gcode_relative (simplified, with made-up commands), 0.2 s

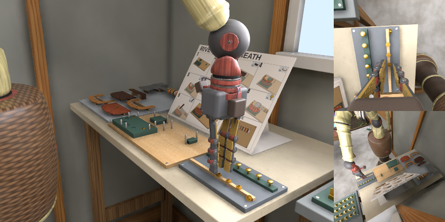R 443 -450 42, 0 1 -100, -100 6 0, 21. Base. Camera -28 -859 371, 58 75 -32, 79 -61 0

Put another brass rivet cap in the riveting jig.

G91 G1 X0.1 Y-0.3 Z-6.8
